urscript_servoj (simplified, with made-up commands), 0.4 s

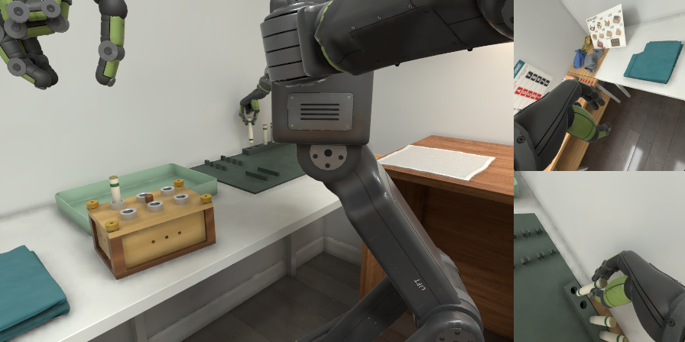R joints 81 93 -104 58 131 -43 -49, 351 -719 903, 0 0 -100, 100 -9 0, 10, tips 15 34 124, 24 59 125, 6 59 125, -11 43 56, -22 41 51. L joints 80 134 -45 128 107 -80 22, 202 477 1179, 1 1 -100, -94 -34 -1, 34, tips 15 -22 125, 24 -71 125, 6 -71 125, -10 -40 66, -21 -39 59. Torso joints 434. Base. Camera -26 768 1192, 22 -92 -31, -97 -22 -3
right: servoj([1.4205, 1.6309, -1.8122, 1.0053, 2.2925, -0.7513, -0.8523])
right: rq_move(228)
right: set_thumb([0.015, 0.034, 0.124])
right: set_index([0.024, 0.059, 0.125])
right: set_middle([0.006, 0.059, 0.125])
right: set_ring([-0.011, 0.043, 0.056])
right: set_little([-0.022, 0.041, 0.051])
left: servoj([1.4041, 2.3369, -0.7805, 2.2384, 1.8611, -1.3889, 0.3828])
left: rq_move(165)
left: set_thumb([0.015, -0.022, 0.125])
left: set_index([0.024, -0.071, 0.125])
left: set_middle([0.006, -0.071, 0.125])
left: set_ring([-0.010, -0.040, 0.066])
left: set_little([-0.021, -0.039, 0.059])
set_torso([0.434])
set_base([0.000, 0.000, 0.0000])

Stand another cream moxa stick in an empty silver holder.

right: servoj([1.3959, 1.6771, -1.6595, 1.3762, 1.8807, -0.7046, -0.3906])
right: rq_move(255)
right: set_thumb([0.015, 0.046, 0.121])
right: set_index([0.023, 0.055, 0.124])
right: set_middle([0.006, 0.052, 0.122])
right: set_ring([-0.011, 0.043, 0.055])
right: set_little([-0.022, 0.041, 0.052])
left: rq_move(166)
left: set_thumb([0.016, -0.023, 0.125])
left: set_index([0.024, -0.072, 0.125])
set_base([0.000, 0.000, 0.0003])
